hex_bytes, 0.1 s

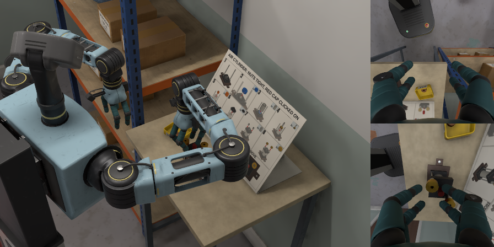R 19 1119 1079, 5 100 -7, 82 0 57, 36, tips 19 -26 131, 19 26 131, -19 22 130, -19 -23 130. L -221 1096 1177, 0 100 0, -49 0 87, 72, tips 19 44 131, 19 -44 131, -19 -44 131, -19 44 131. Base. Camera 1255, 0 69 72, 100 -1 0

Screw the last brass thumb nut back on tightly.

8098338007C6801531AF38008008008008008008008008008007F48068008008008008008005B7800800800800800800800800800800800800800800800
